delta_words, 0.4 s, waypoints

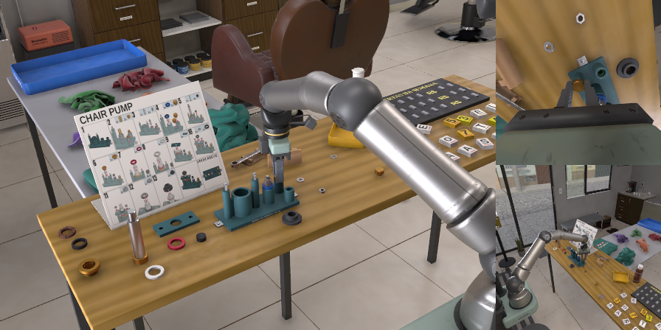R 31 799 1299, 0 100 0, 15 0 -99, 22. Base. Camera 861, -3 51 86, 100 6 0

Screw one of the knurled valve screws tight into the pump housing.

R right 0 cw 40 close 22 B500500500
